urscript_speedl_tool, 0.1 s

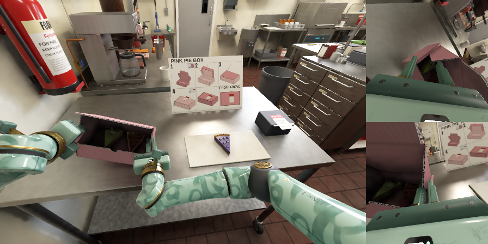R -121 413 375, -21 3 98, 98 3 20, 8. L -337 327 323, -23 56 80, 68 -49 54, 49. Base. Head -5 40. Camera 1409, 0 64 76, 100 0 0

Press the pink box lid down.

speedl(in_tool([0.000, 0.000, 0.000, 0.00, 0.00, 0.00]), a=5) # right
rq_move(255) # right
speedl(in_tool([0.000, 0.000, 0.000, 0.00, 0.00, 0.00]), a=5) # left
rq_move(147) # left
set_base([0.000, 0.000, 0.00])
set_head([0.00, 0.00])
